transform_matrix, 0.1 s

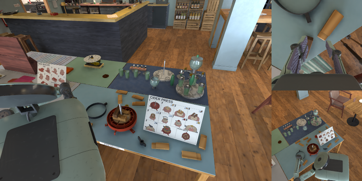R 527 -109 129, 0 0 -100, -100 -9 0, 49. Base. Camera -397 -212 952, 71 -33 -62, -45 -89 -4
matrix: 0.087 -0.996 -0.005 0.527 -0.996 -0.087 -0.004 -0.109 0.004 0.005 -1.000 0.129; gripper: 0.049
base: 0.000 0.000 0.000

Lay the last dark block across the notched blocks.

matrix: -0.036 -0.999 0.000 0.550 -0.999 0.036 0.000 -0.063 0.000 0.000 -1.000 0.111
